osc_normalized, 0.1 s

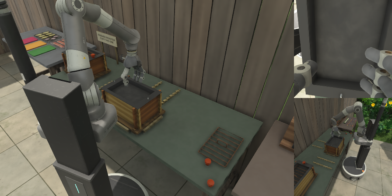R 483 -10 287, -11 1 -99, 95 -30 -11, 77, tips 0 -56 176, 30 46 178, 0 44 178, -30 44 178. Base. Camera -545 -602 1016, 72 35 -59, 41 -91 -4

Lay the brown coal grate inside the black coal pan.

[-0.020, -0.140, 0.001, -0.004, -0.003, 0.001, 0.26, 0.000, 0.019, 0.000, 0.000, -0.021, 0.000, 0.000, -0.022, 0.000, 0.000, -0.022, 0.000, 0.000, 0.000, 0.000]
